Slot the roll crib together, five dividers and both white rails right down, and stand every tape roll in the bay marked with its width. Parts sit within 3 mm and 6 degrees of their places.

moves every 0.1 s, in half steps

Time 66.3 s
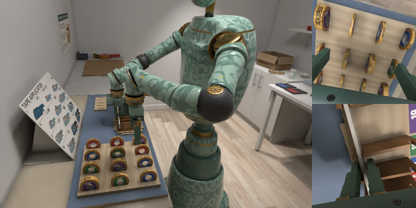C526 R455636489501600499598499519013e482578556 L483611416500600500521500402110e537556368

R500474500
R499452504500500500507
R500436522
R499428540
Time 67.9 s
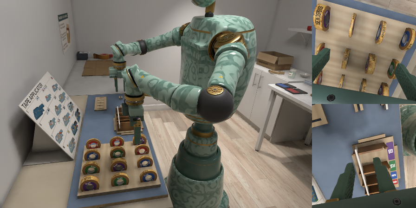C526 R456610517501600500598499520032e479562583 L483611416500600500521500402110e537556368

R527568577e551544567
R529572581
R530572584
R531562589
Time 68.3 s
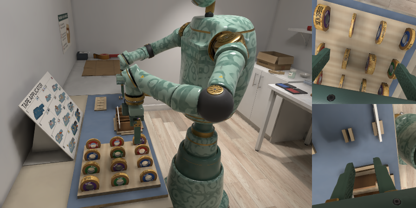C526 R462625535500600500598500520032e492570598 L483611416500600500521500402110e537556368

R533550593
R532536598
R533526593
R526516574
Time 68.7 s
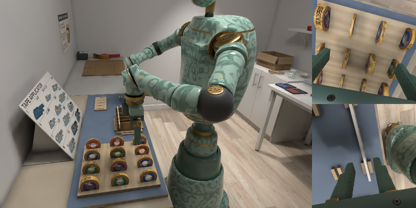C526 R468633555500600500598500519032e506568614 L483611416500600500521500402110e537556368

R517510549
R508504523
hold
hold
hold
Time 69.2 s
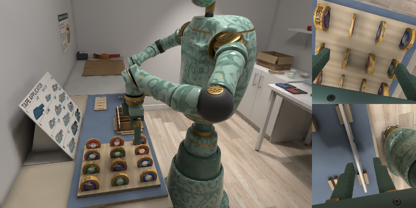C526 R470634559500600500598500520032e510565618 L483611416500600500521500402110e537556368

R491512503
R481528504
R481542504
R486544503
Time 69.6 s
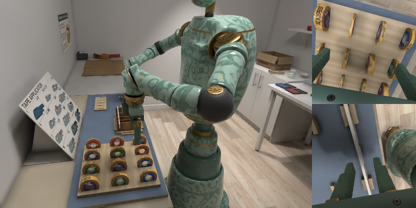C526 R467639560500600500598500519032e509568616 L483611416500600500521500402110e537556368

R493536503
R499524502
R500512500
hold
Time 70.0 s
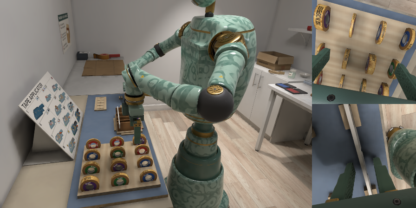C526 R466645560500600500598500519032e509571615 L483611416500600500521500402110e537556368

hold
R502498501502500501468
hold
hold
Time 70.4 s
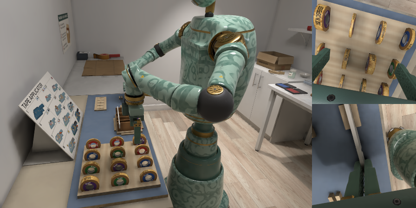C526 R466645560500600501598500519004e509571615 L483611416500600500521500402110e537556368

hold
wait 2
R500470500
R499440497
R503420482
